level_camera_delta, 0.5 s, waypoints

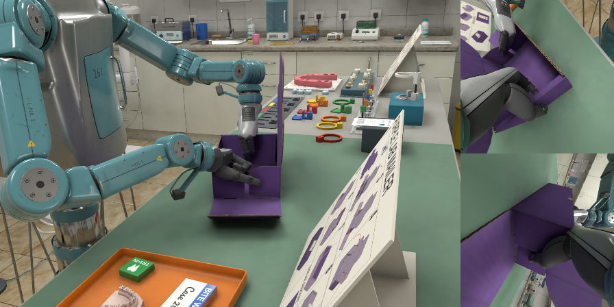R 39 413 951, 86 50 -8, 10 -1 99, 0, tips 16 39 124, 17 50 125, 7 45 63. L 28 426 1164, 3 95 30, 3 -30 95, 11, tips 16 -30 123, 15 -66 124, 7 -45 64. Base. Camera 1300, -2 34 94, 100 5 0

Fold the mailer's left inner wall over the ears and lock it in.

R501506498499500498500t504528487i506472485m500500500 L500503502499500501490t504464486i505528491m500500499 B500500500
